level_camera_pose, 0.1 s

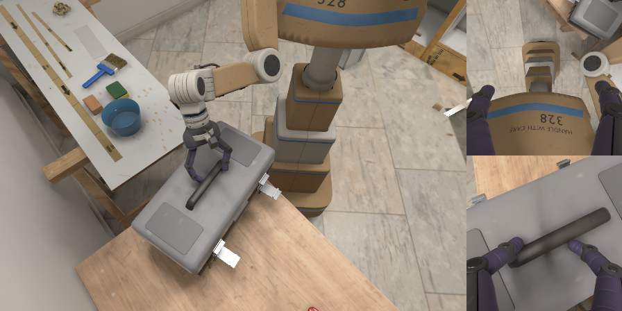R -57 692 347, 20 87 -44, -88 -4 -47, 57, tips 0 -35 146, 0 39 146. L 256 329 547, 0 100 0, -100 0 7, 126, tips 0 75 146, 0 -74 147. Camera 894, 0 87 50, 100 0 0
R486673337520587456412496453057t500500500i500500500 L564582387500600500400500507126t500500500i500500500

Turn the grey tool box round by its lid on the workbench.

R489673335526589462422496437003t500521495i500468492
